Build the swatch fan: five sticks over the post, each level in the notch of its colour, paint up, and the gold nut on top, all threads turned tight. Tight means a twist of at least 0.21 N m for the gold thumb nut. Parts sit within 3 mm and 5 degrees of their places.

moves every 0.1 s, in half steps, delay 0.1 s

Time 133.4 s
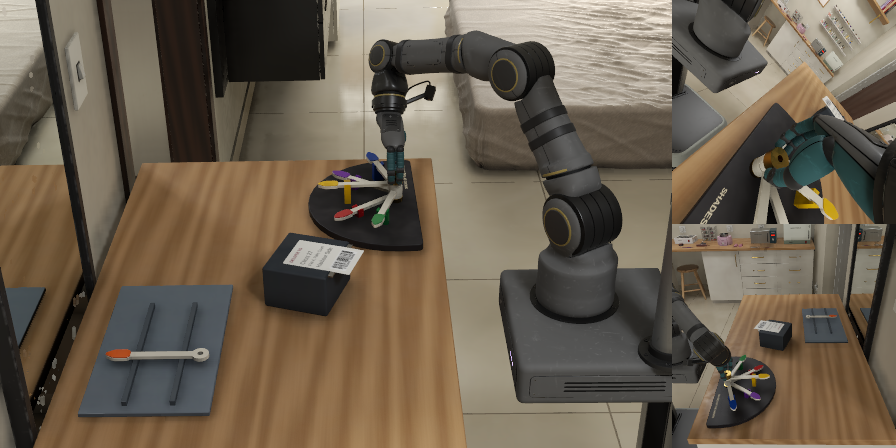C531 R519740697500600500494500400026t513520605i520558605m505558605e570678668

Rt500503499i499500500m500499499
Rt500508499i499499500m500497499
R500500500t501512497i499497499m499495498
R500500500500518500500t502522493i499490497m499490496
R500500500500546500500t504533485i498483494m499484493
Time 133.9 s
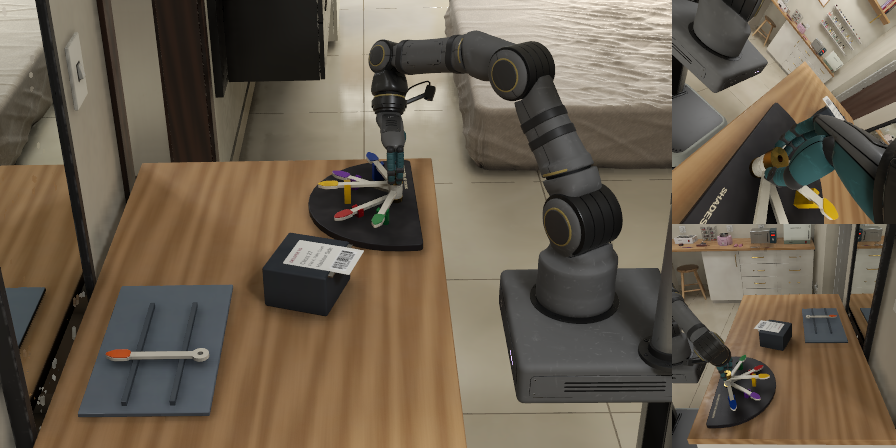C531 R519740697500600500492500400024t513521604i520557605m505557605e571677668

R500500500500582500500t505538481i498481493m499481492
R500498500500608500500t505538481i498480493m500481492
R501498498500624500500
R499498497500630500500
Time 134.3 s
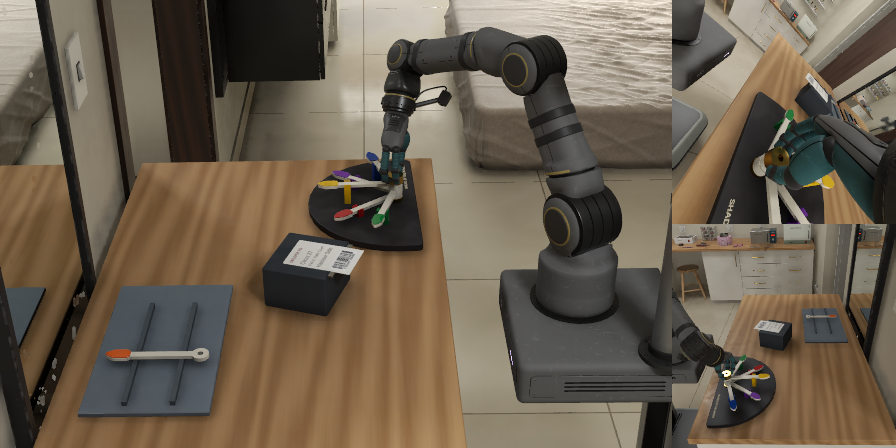C531 R519740697500600500446500416021t513523604i522556605m505557605e578671660

R501498498500630500500i495482493m498480491
R498498499500630500500
R498498499500628500500
R495498503500624500500
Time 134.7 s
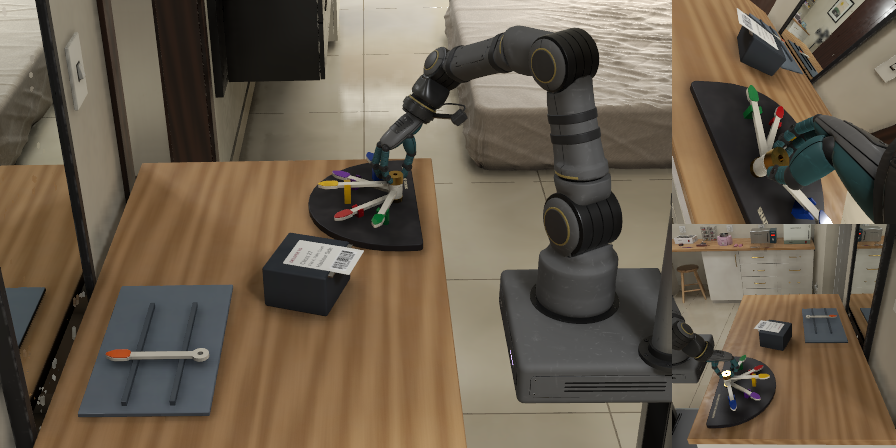C531 R520740697500600500401500490020t514523604i519556605m500554605e587664643

R497498503500614500500
R497498503500602500500
R499498502500588500500t501534484i499483494m504485493
R499498502500576500500t499529487i499485495m505488494
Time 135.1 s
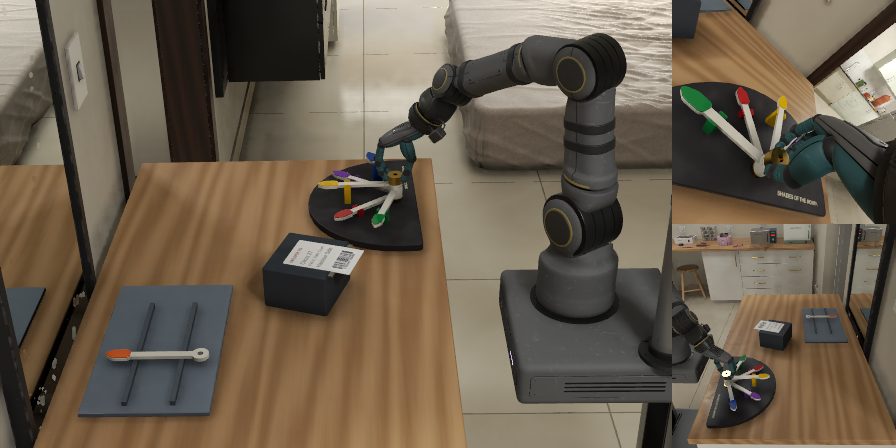C531 R519740697501600499411501546020t515523604i519556605m500554605e592663633

R499498502500570500500t499527489i499486496m504489495
R499498502500568500500t499527489e483502474
R499498504500572500500i497487496
R499498504500576500500
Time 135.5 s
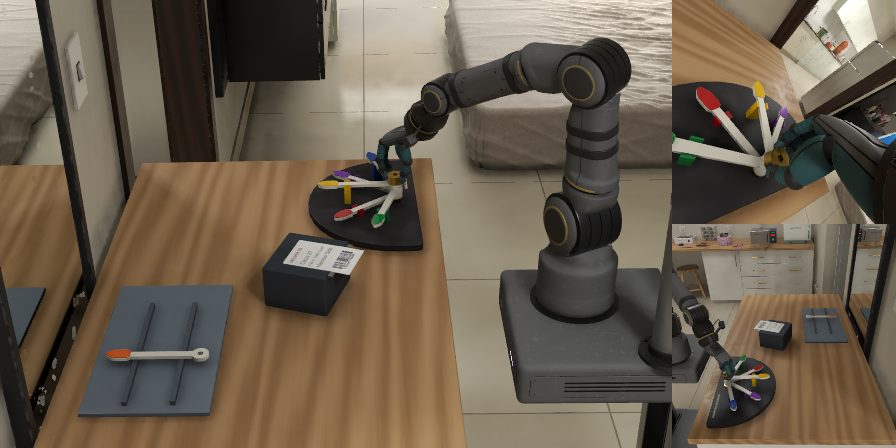C531 R519740697500600500439501579021t512523604i521556605m504557605e590663628

R499498504500580500500t503529488i497486495m500485493
R501498503500580500500t504533485i497484494m500483492
R501498503500578500500
R501498503502576501500t505534484i497483494m500482492
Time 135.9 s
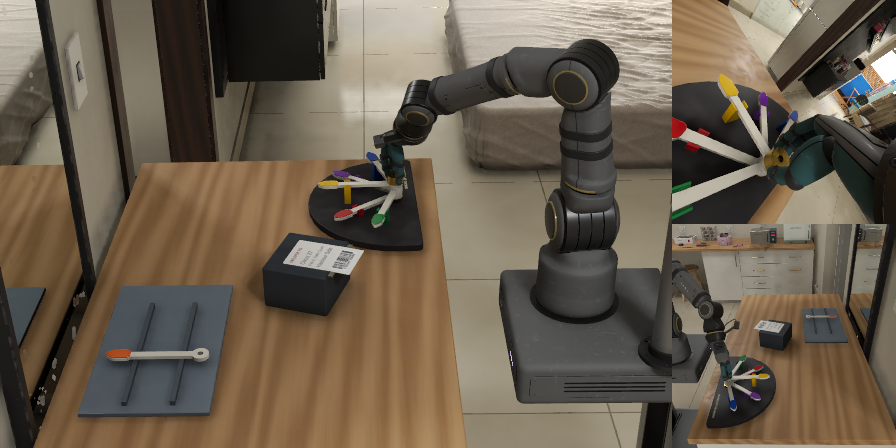C531 R519740697500600499481501598021t511523604i520556605m504557605e586663632

R503498503502572501500t506537481i497481493m500480491
R503500503500568500500
R504500501500564500500
R504500501498562499500e476522581
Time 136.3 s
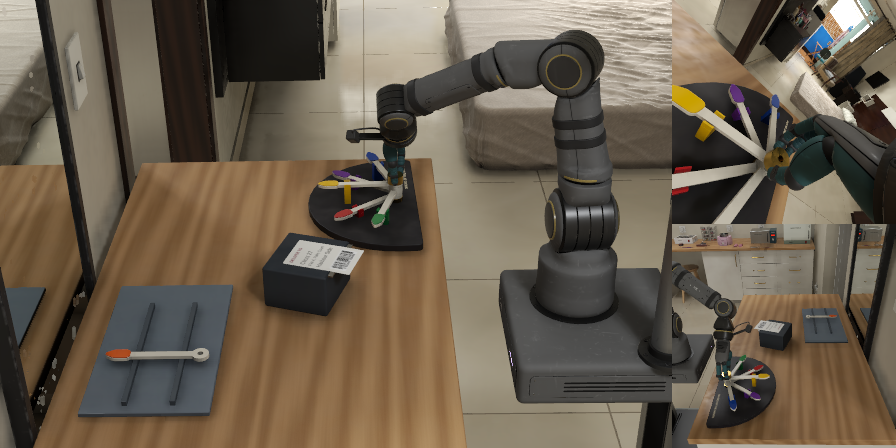C531 R519740697500600500523500597020t510523604i521555605m503556605e584665647

R504500501500558500500
R504500499498556499500
R504500499499554497500
R504500499499552497500t510538480m501480490
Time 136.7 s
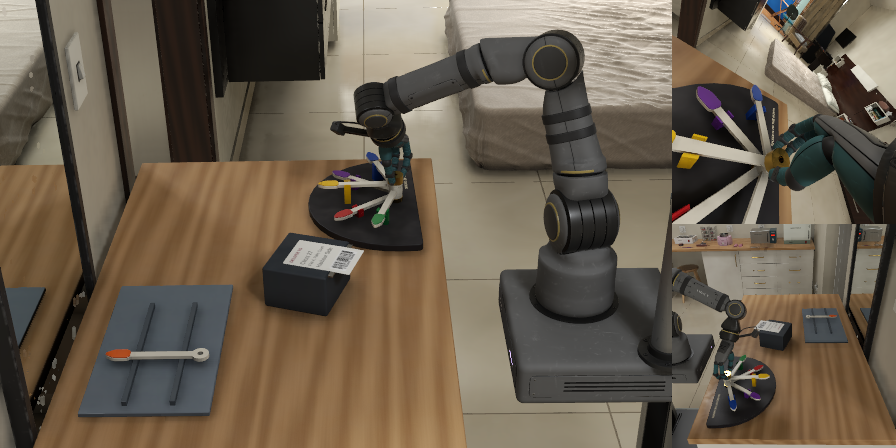C531 R519740697499600501555500583020t508523604i521554605m503557605e579669657

R505500497499548497500
R505500497498542499500
R503500497498530499500
Rt513538480
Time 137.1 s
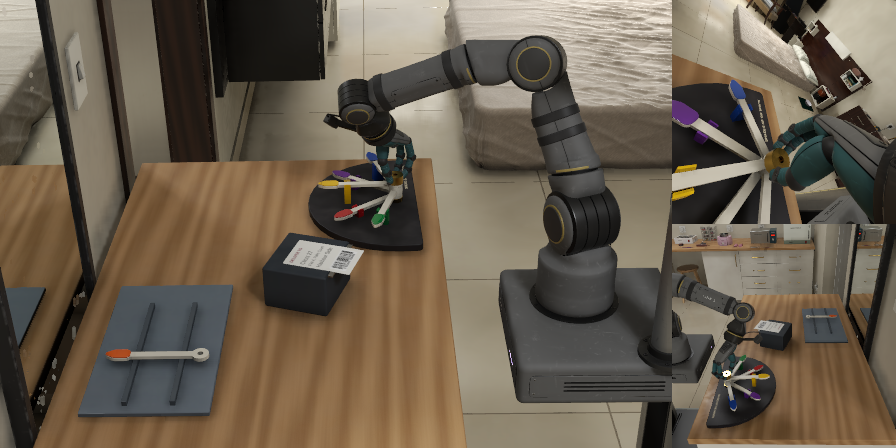C531 R519740697500600501577500564020t506523604i522554605m506557605e574672662

hold
hold
R500498500500500500500t515538480i495482492
hold
hold
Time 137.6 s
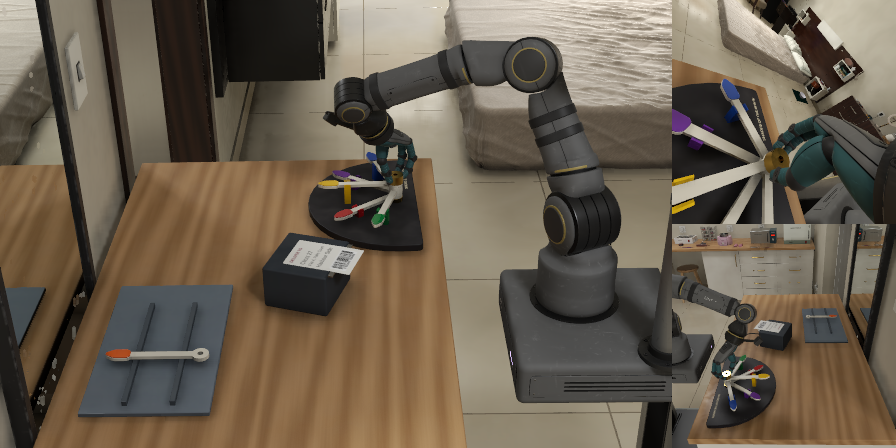C531 R519740697500600501578499563021t507522604i520554605m506557605e574673662

Rt514539479i498482493
hold
R500498500500500500500
Rt507538480
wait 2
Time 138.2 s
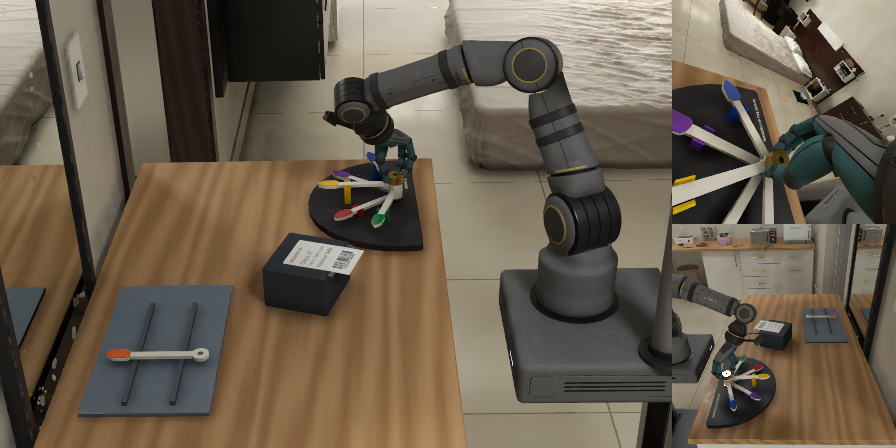C531 R519740698500600501578499563021t514522604i520554605m506557605e574673662

hold
Rt504521493i498491497m499489496
Rt501500500i500499500m500499500
Rt500499500i500501500m500501500
Rt500499500i500502500m500502500
Rt501499500i500502500m500502500
Rt501498500i500503500m500502500
R500500500t500492499i500509500m500507499
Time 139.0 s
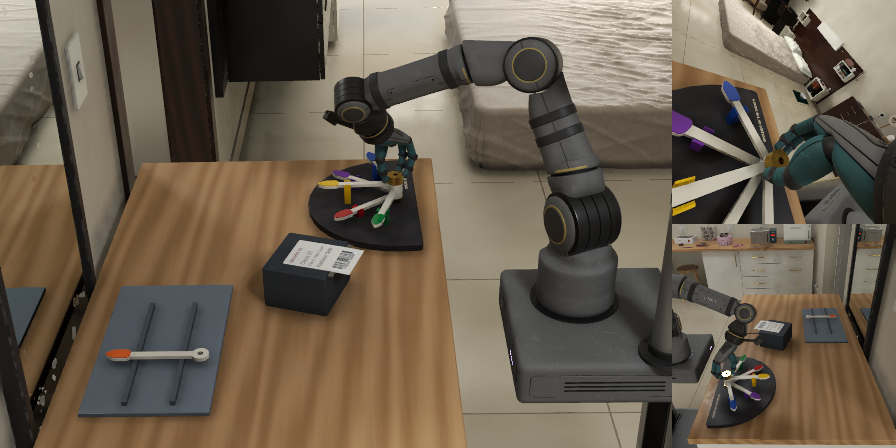C531 R519740698500600501578499563027t514519605i520557605m506560606e574673662

Ri500509500
Rt499494500i500506500m500504500
Rt499498500
hold
Rt499501500
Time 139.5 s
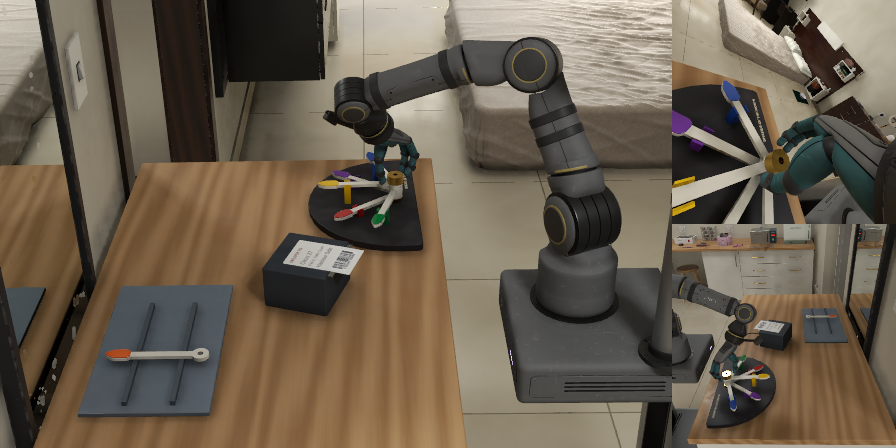C531 R519740698500600501578499563040t513513604i520565605m506565606e574673662

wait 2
R501500496498502499500
R504498495496498499500
R504498493496474499500
R506498494498452499500t500503500i500498500m500497499
R504500495500456500500t500505500i500495500m500494499
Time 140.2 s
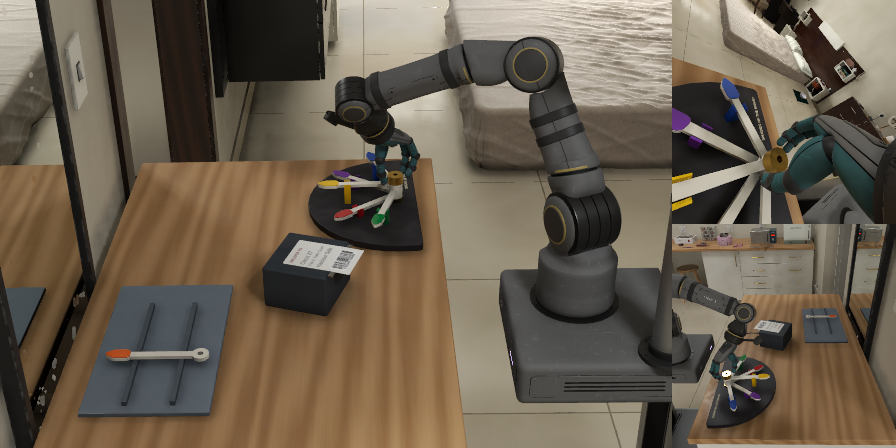C531 R519740697500600499573500569040t513513604i520565605m506565606e576670659

R503502499500476500500m500495500
Rt500504500i500496500m500495500
Rt500504500i500496500m500496500
Ri500496500m500495500
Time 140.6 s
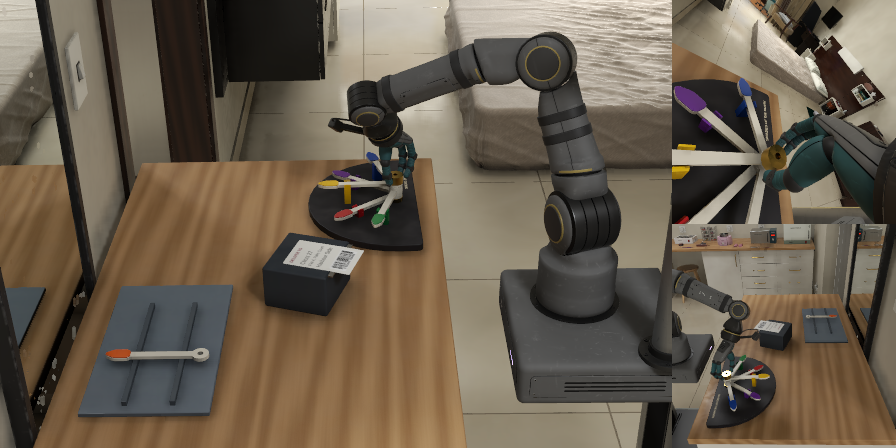C531 R520740696500600499561500579030t513518604i520560605m506559605e578669656

Rt500504500i500496500m500495500
Rt500504500i500501500m500495500
Rt500501500i500499500m500499500
R498500499500508500500t501515496i499492498m499493497
R498500499500518500500t503528489i498484495m499487493
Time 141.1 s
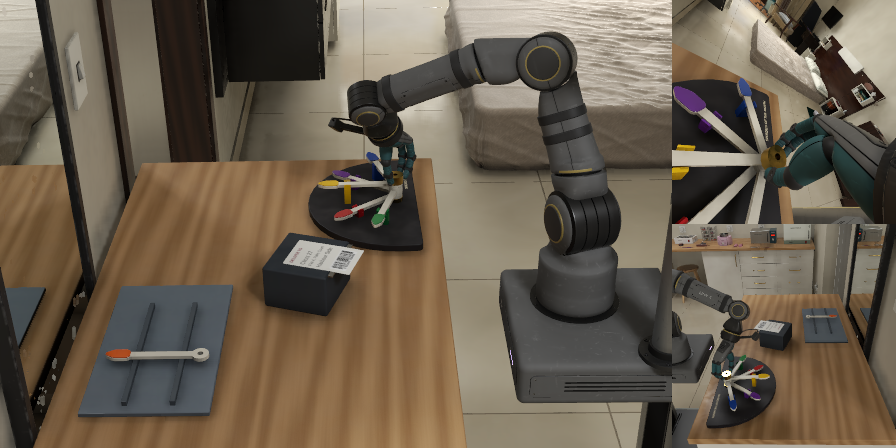C531 R520740696500600499562500578024t513521604i520558605m506556606e578669657

R498500499500530500500
R498498499500536500500t504527489i498484495m500487494
R500498500500540500500t505528489i497483495m500486494e478520529
R500498500500542500500t507531486i497481494m499484493
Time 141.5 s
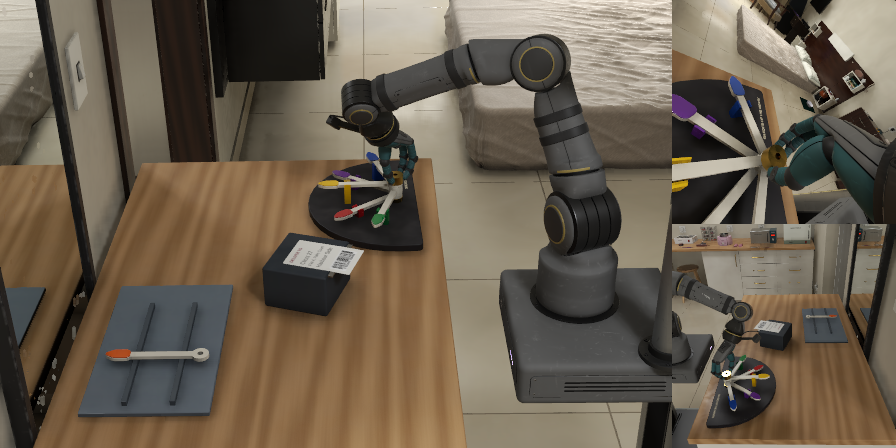C531 R520740696500600500575500567020t510523604i521557605m505555605e575672660

R500500500500542500500t509534483i496480493m499482492
R500500500500540500500t511536481i496480492m498481491
R500498500500536500500i496480492
R497498501500530500500
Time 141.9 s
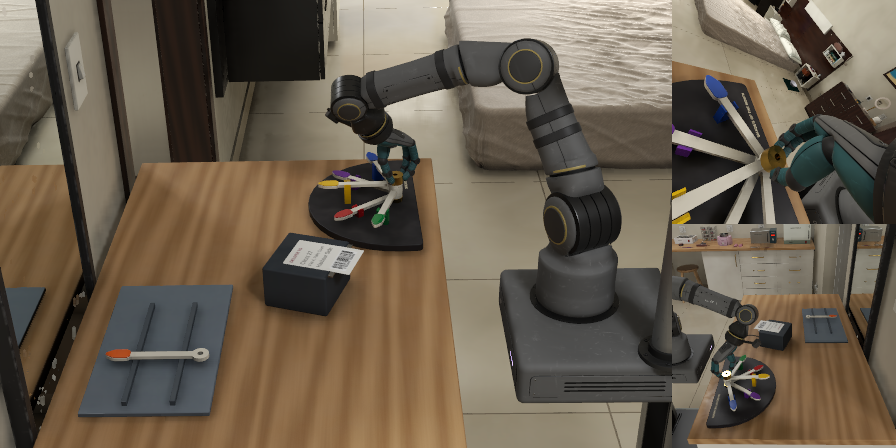C531 R520740696500600500589500546015t508525603i520557605m502549603e571675664

R499498504500520500500i497477491m504493497
Rt513533483m503497499
Ri496476490
Rt512531483i498472488m500494498
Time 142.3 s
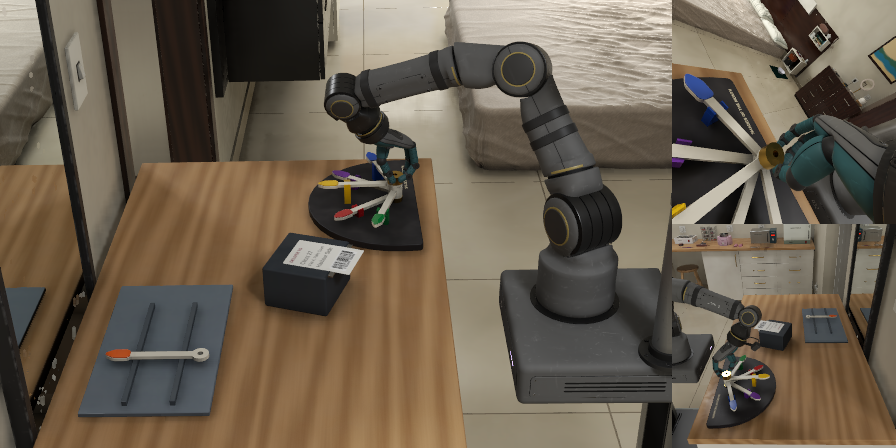C531 R520740695500600500593500536005t509532601i518557605m504542600e570676665

Rt508526485i498477491m500490495
Rt502515491i496484494m500488494
R498500499500500500500t503514492i497483494
Ri499482493
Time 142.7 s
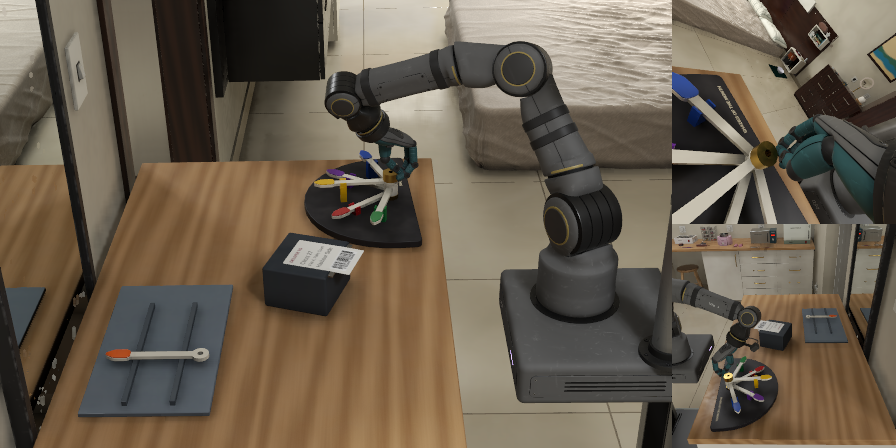C531 R520740696500600500593500536000t513546596i517549604m504538599e570676665

Rt504516490i498481492m500493497
Rt504516490i496482492m500494498
Rt504516489
Rt503513491i496484493m500497499
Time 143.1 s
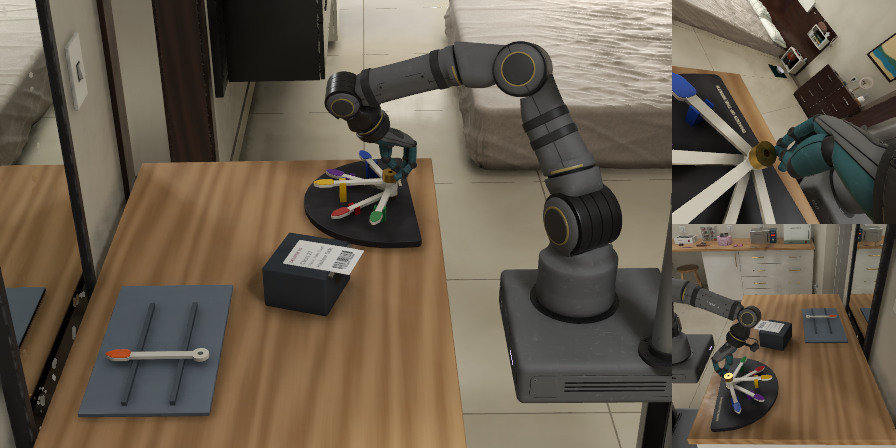C531 R521740696501600500594500535000t514550596i521545604m504534598e570676665

Rt500496502i497496498m500509504
Rt498472509i500514501m501521506
Rt499464511i503522501m500532508
Rt499463509i503521501
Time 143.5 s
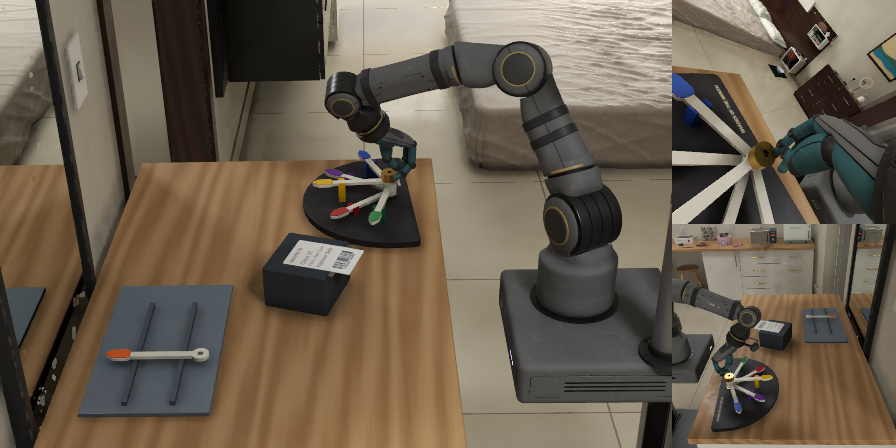C531 R520740696500600500594500535000t514545598i520551604m504542599e570676665

Rt497467507i500516501
Rt500476502m501510501
Rt500491500
Rt501498500
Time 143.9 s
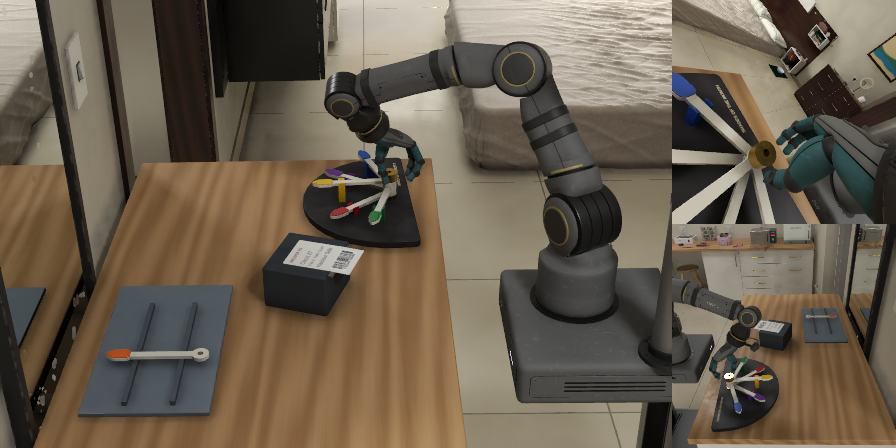C531 R520740696500600500593500535042t512511605i521566605m505565605e570676665

Rt501502500i499499500m500501500
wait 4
R502500501
R502500501500498500500
hold
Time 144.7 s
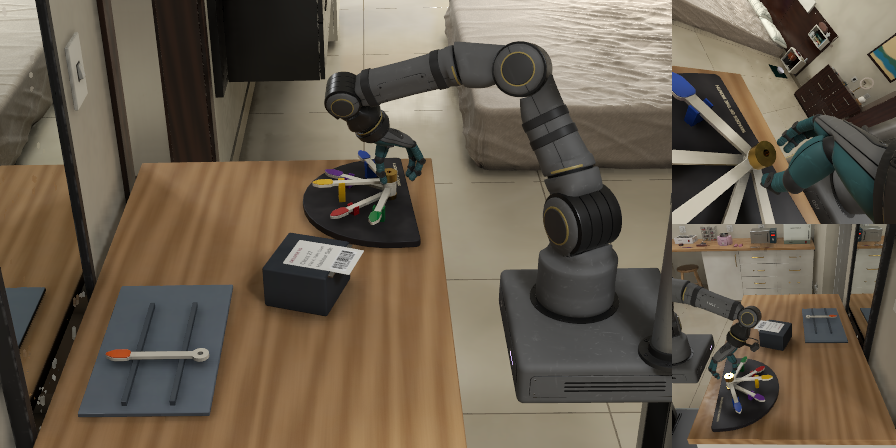C531 R520740696500600500593500536040t513513605i520566605m505566605e570676665

hold
R497496501t500498500i500502500m500502500
R496494501
R496492501
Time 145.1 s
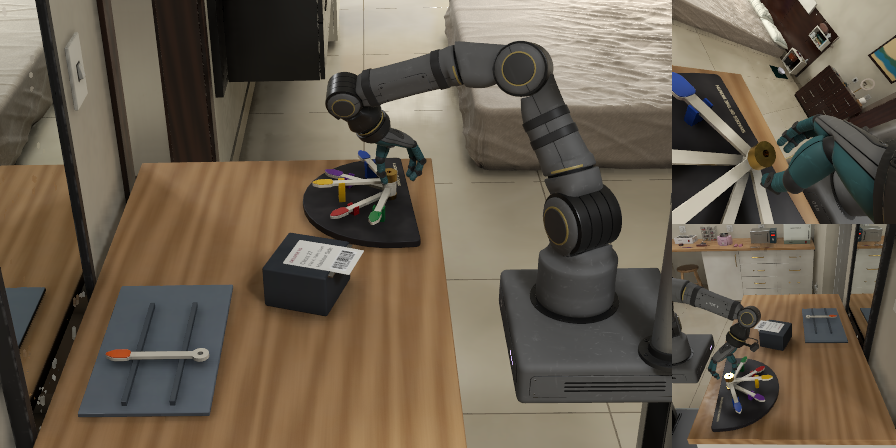C531 R520740696500600500593500536042t513512605i520566605m505567605e570676665

R497488501
R499480502
R497474503
R488478511
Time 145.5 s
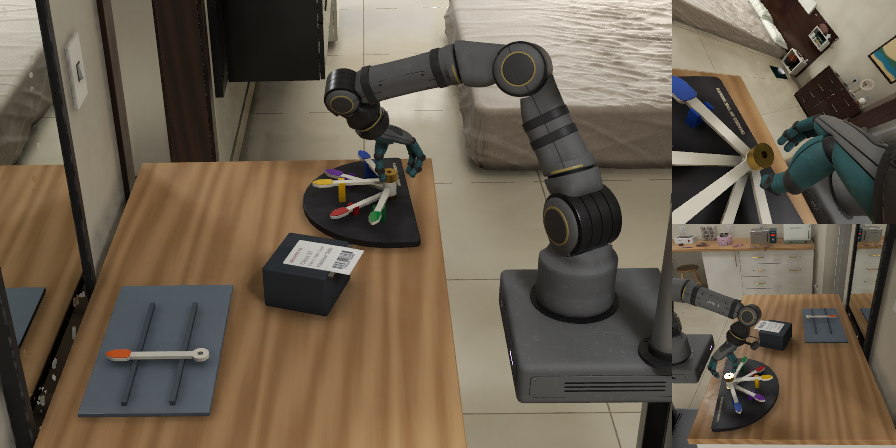C531 R520738696500600500593500536044t512511605i520567605m505568605e570675664

R480490517
R477506520
R482516517e480512504
R488524511
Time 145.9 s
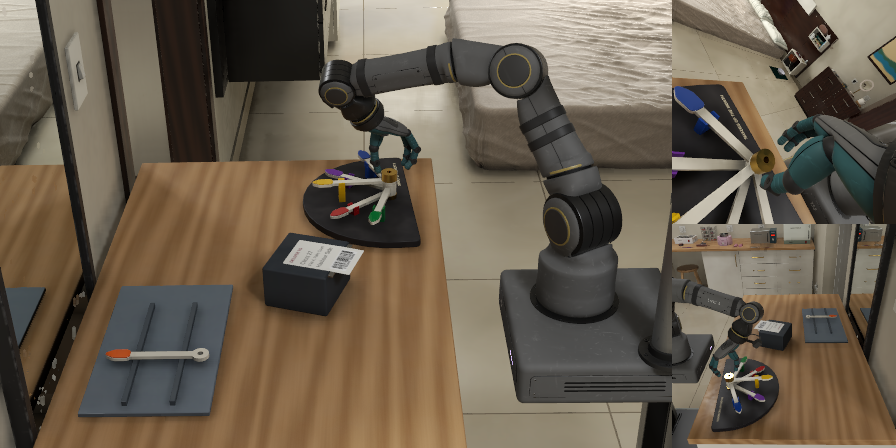C531 R517736699500600500593500536044t512511605i520567605m505568605e567678666

R494526505501500503500
R498520499
hold
R500502500500500500500
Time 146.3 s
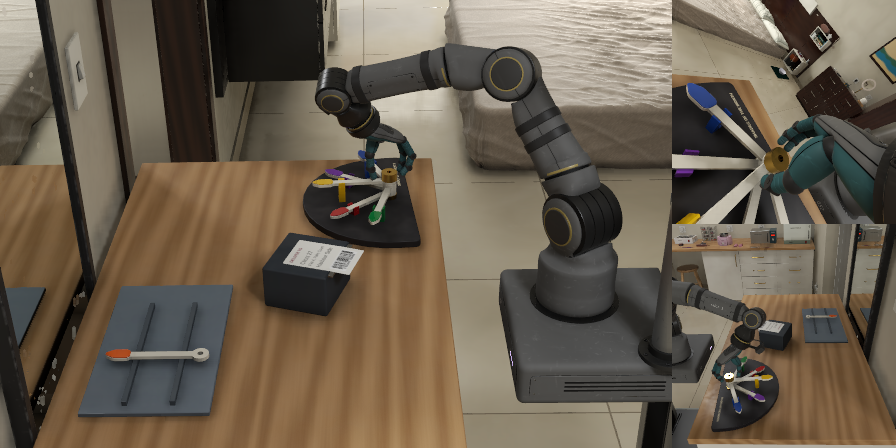C531 R516740700499600500593501536044t512511605i520567605m505568605e566678666

hold
hold
R500498500t500502500i500498500m500498500
R500496500500496500500t500505499
R500494500500472500500t500502500
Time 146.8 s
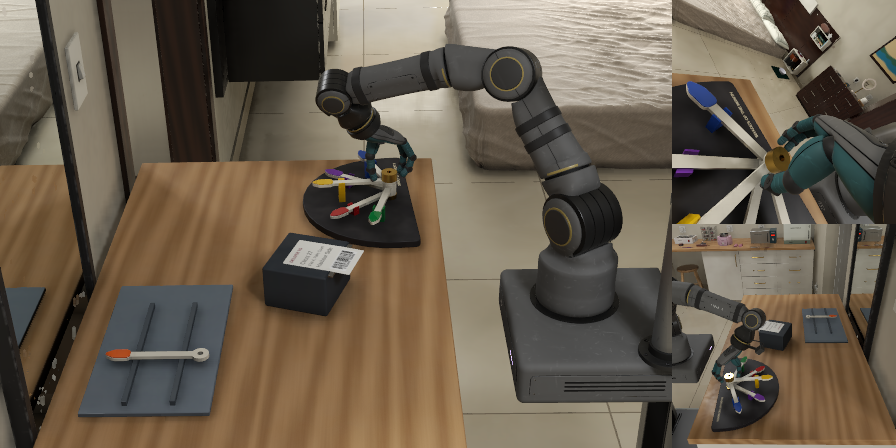C531 R516740700500600500593500537041t513513605i520566605m505567605e566678666

R500492500500444500500t500506499i500498500m500497499
R500494500500412500500t500499500i500500501m500499500
R500496500500394500500e566450445
R500500500502394501500
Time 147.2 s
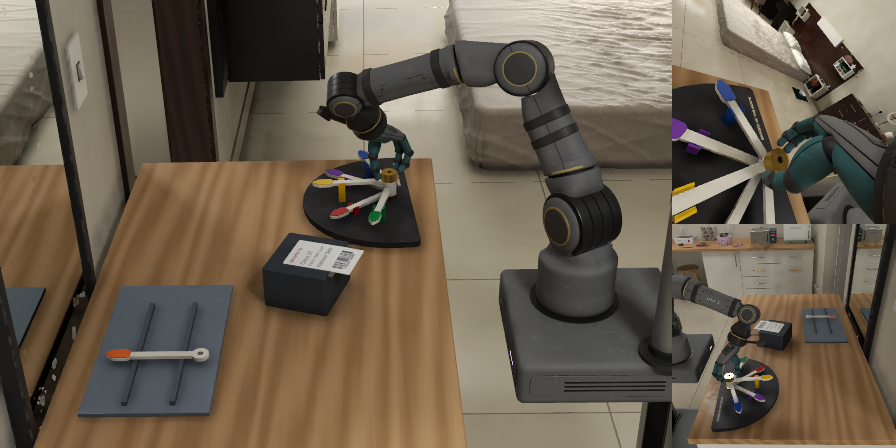C531 R516739700499600500568501574038t513515604i520566606m505565605e573672659

R500502500503410499500t500502500i500497499m500498500
R500504500501442498500t500504500i500494499m500495500
R498502499500472500500
R498502499t500504500i500496500m500495500
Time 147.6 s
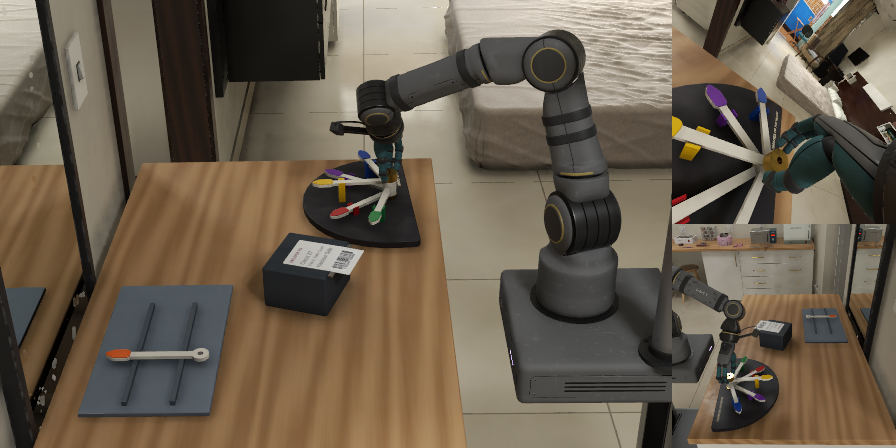C531 R516740700500600500531500595032t513517604i520561605m505562605e581667651

Rt500503500i500496500m500495500
Rt500503500i500496500m500495500
Rt500503500i500496500m500495500
Rt500504500i500496500m500501500
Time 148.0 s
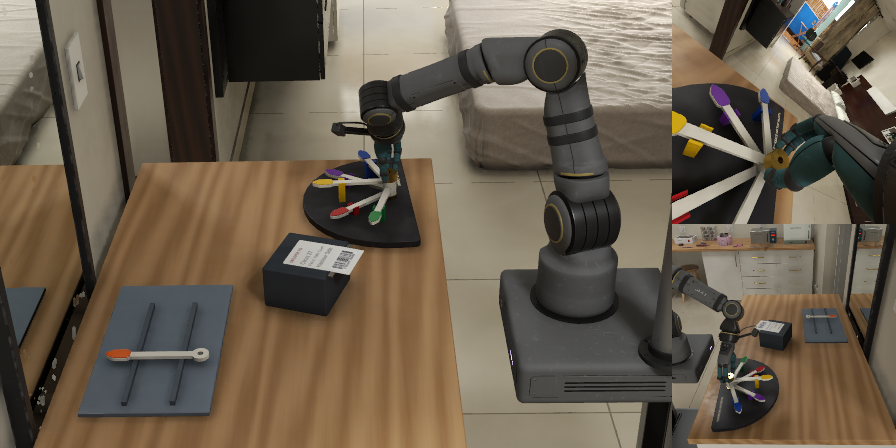C531 R516740700499600500531500595025t513519604i520556605m505558606e581666651

R500500500500502500500t500499500i500496500
R500500500500512500500t500506499i500498500m500495499
R500500500500522500500t502521494i499491498m500487496
R498500499500532500500t502524492i498490496m500487495
R498500499500540500500t503526491i498488496m500487495
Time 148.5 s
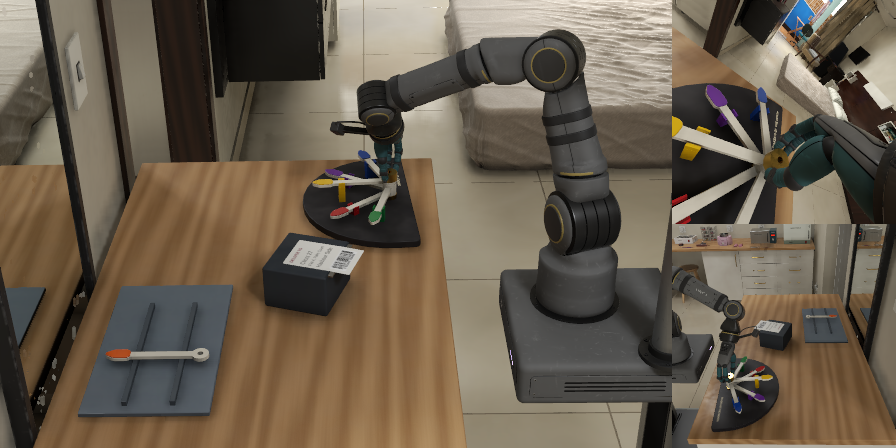C531 R516740700499600500539500592023t512521604i520555605m505557606e579668653

R499500502498544499500t504527489i498487495m499485493
R500500500498546499500t506531487i498486495m499483492e473522538
R500500500500546500500t508534484i497484494m499481491
R500500500500546500500t510536482i497483493m499480490
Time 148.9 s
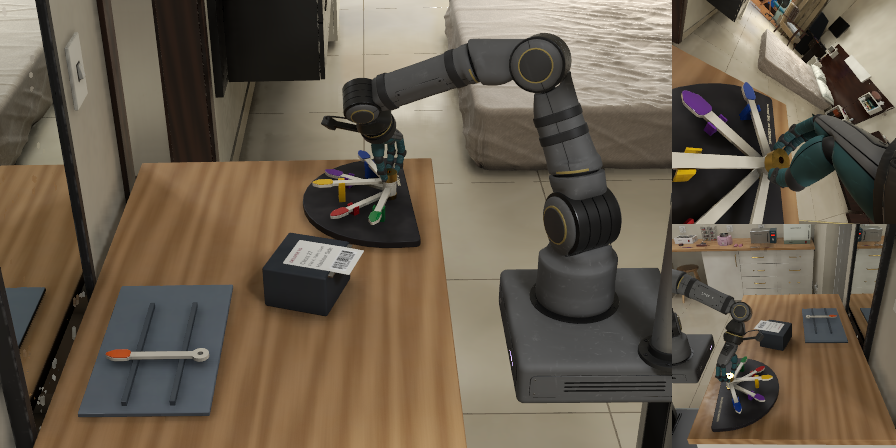C531 R516740700499600500561500579021t508522604i521554605m505557605e574671659

R503498499500544500500t512536482m498479490
R503498499498544499500t514536482
R503498499500536500500t516535482
R501498498500526500500
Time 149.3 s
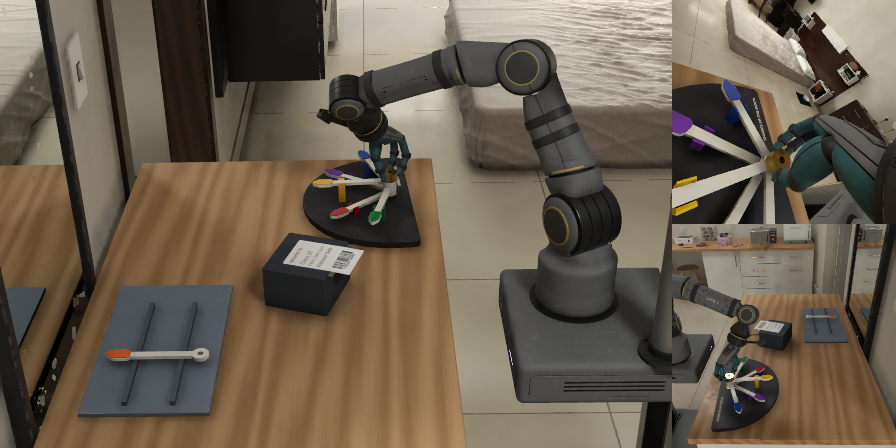C531 R516740700499600500580500560018t505524603i522553604m501556605e570675663

R503498499500518500500
R502498501500516500500t516535482i495482493
R502498501498518499500
R502498501500518500500
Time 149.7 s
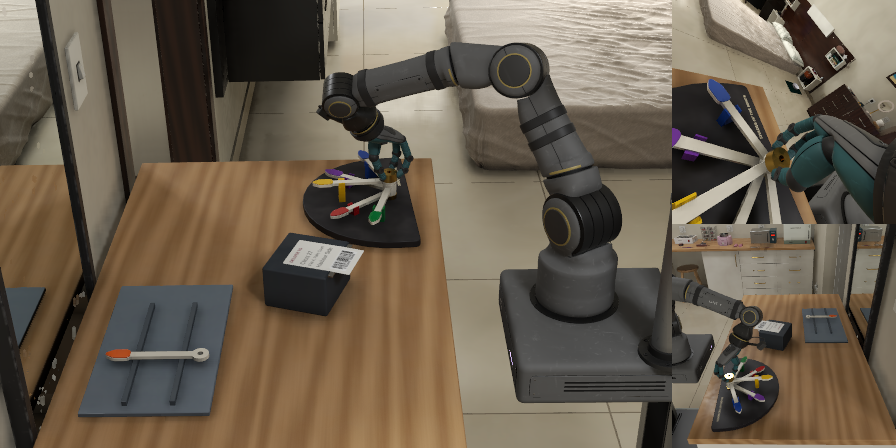C531 R516740700500600500587500550017t506524603i524553604m500555605e568676664

R500498500500516500500t517535482i493481492
R500498500500512500500
R500498500500512500500t518535481i493480491
R500498500500512500500
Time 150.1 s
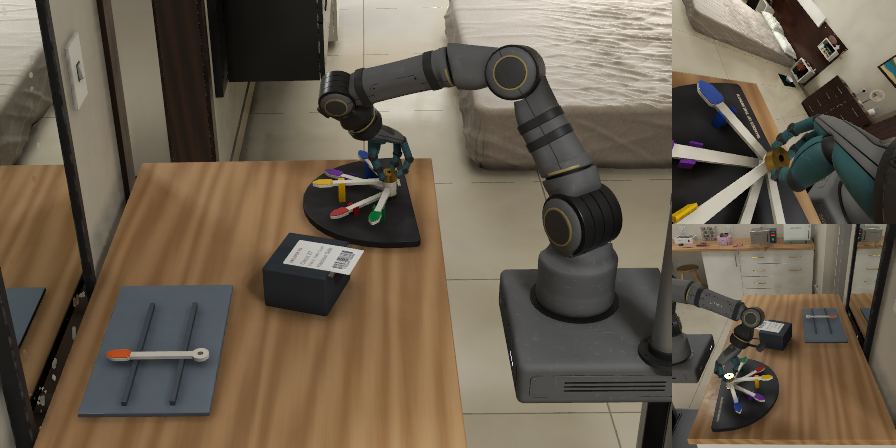C531 R516740700500600500590500543017t507524603i524553605m499555605e567677664

R500498500499512502500
R499498504499510502500t516535481i489479489
R498498506500508500500i488478488
hold
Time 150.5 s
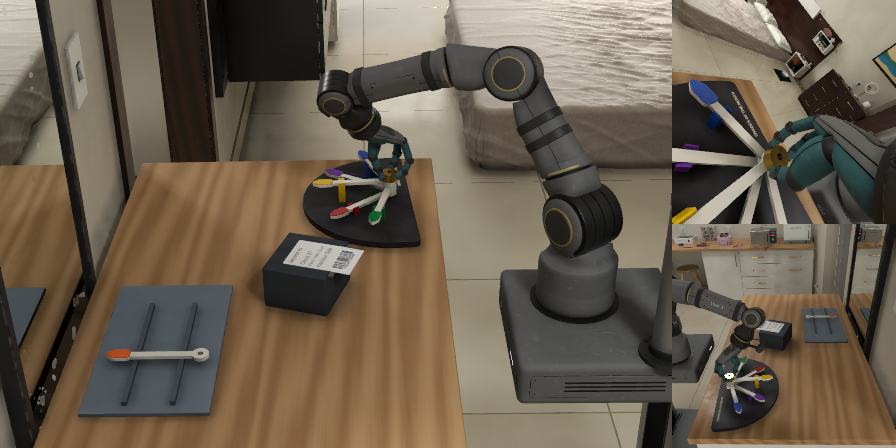C531 R516740700499600500592500539017t509525603i525554605m499554604e566678665

Rt511534481i493478489m505481490
Rt495528485i496488495m506483492
Rt493515492i497488496m504484493
hold
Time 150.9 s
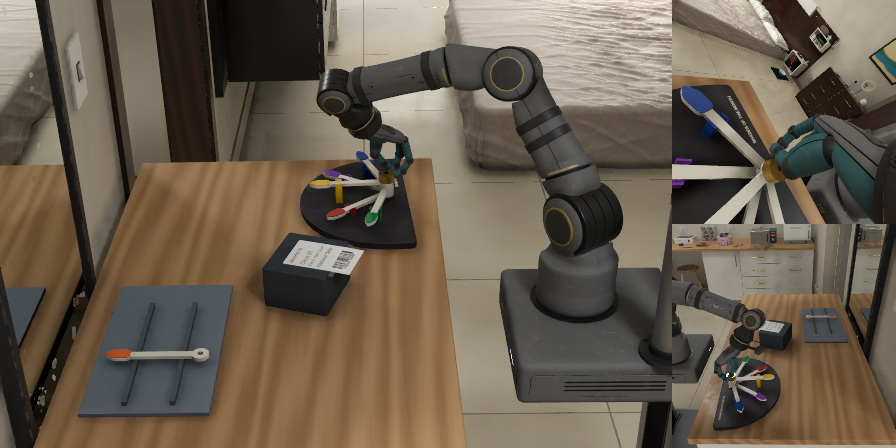C531 R517740700500600500593500537000t525544596i519546602m502547602e566678665

R498500499500500500500t494515491i498487495m500485493
Rt494514492i498486494m497486493
Ri497485494
Rt492515491m499488494
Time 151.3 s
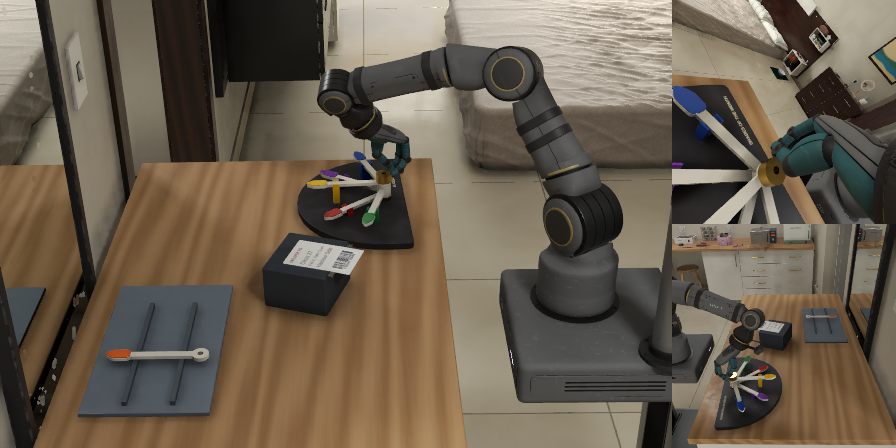C531 R517740700501600500593499536000t526547596i519544603m505542601e566678665

Rt492516491i497485493m499488494
Rt494515491m499489494
Rt493505498i498495497m500499498
Rt490481506i501512502m501516503
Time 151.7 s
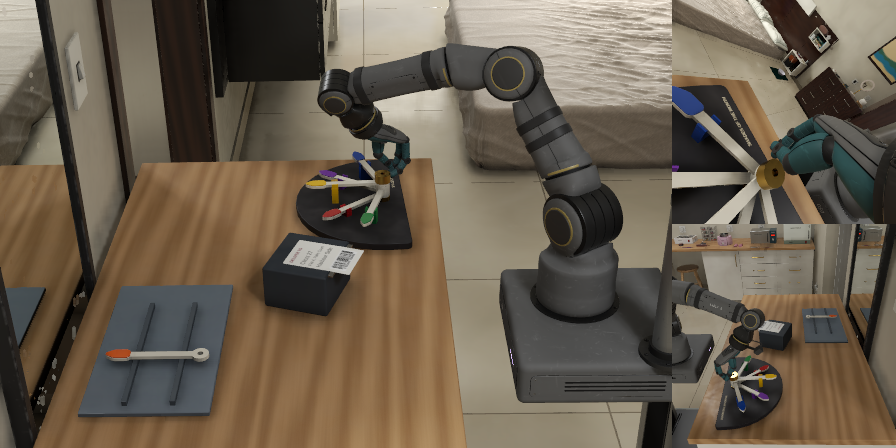C531 R517740700501600500593499536000t526548596i518543603m504539601e566678665

Rt489466507i501521503m501524504
Rt489466506i500520503m501522503
Rt490469504i500515501m500516501
Rt489468504m500507500
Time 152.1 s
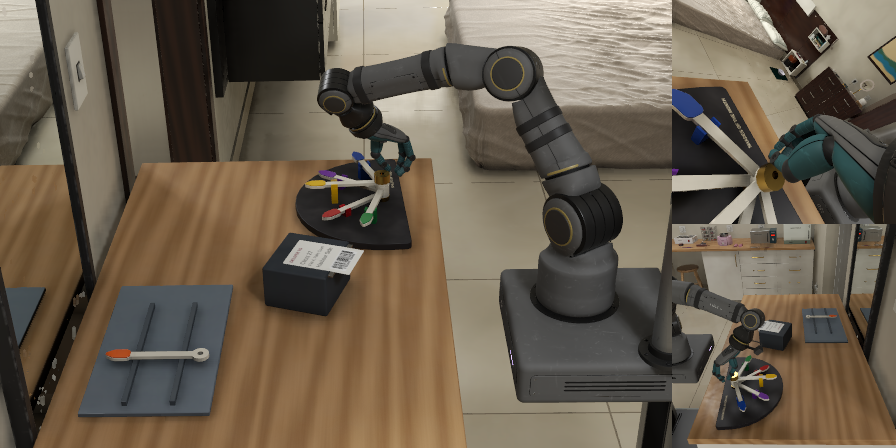C531 R518740701501600501593499536014t521535599i519562606m505561605e566678665

Rt487466504
Rt486463504i501500500
Rt485461502i501499499
Rt484461500
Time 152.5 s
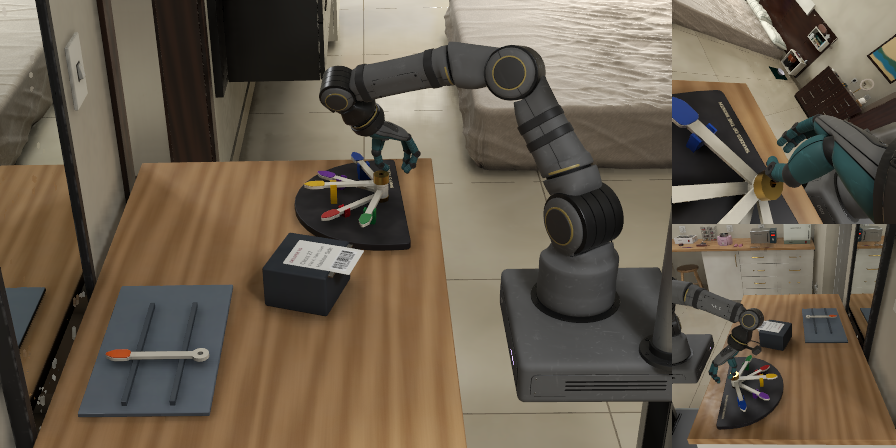C531 R518739702500600501594499535026t518527601i520566606m505565605e567677665

Rt483460498
R485510487t483459497
Rt484460495
Rt485463494
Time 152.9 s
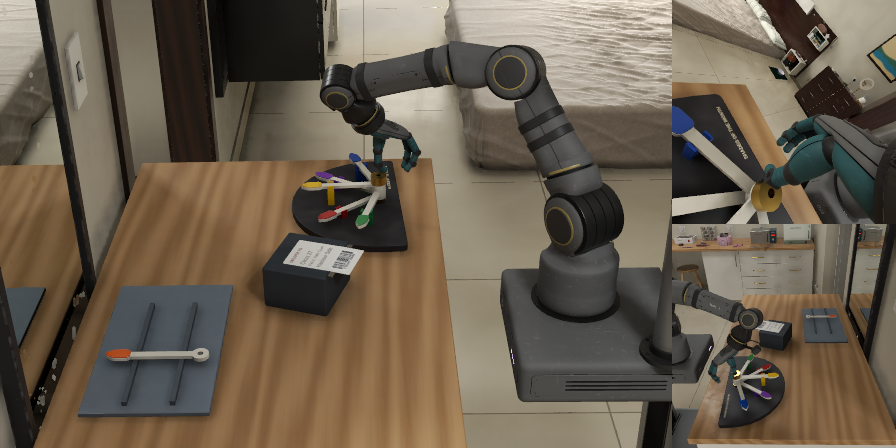C531 R518739702500600501594500535032t514521605i520565605m505565605e567677665

Rt486467493
Rt487471494
Rt488475495
Rt489479496
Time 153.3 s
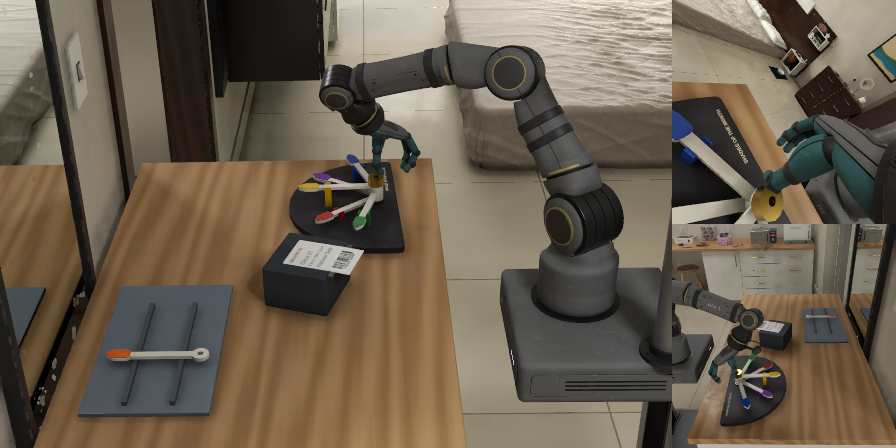C531 R518739702500600501594500535037t512516604i520565605m505565605e567678665

Rt491483496
Rt492487497
Rt493489497
hold
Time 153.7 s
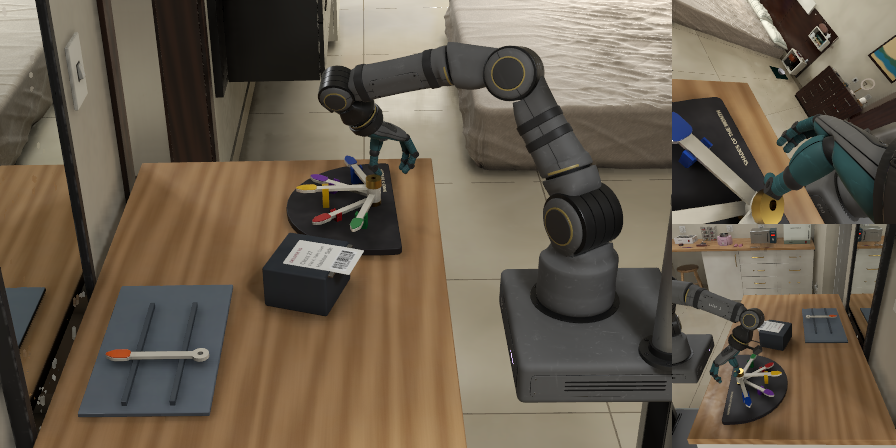C531 R517740701500600501593500536039t511514602i520565605m505565605e566678665

Rt494489499
hold
Rt496490500
hold
